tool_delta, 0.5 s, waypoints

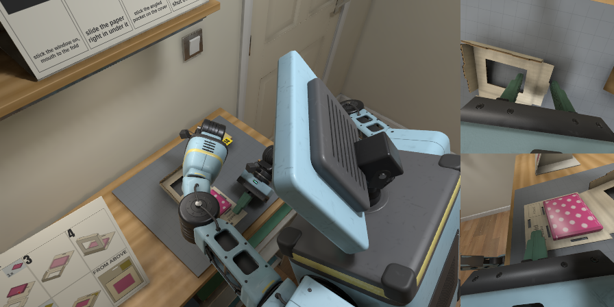R 48 960 581, -59 51 -62, -72 0 69, 0. L -89 954 729, -26 97 3, 66 15 74, 56. Base. Camera 990, 2 76 65, 100 -3 0

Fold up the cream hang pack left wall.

R489500505501497501500 L501501506500500499485 B500500500
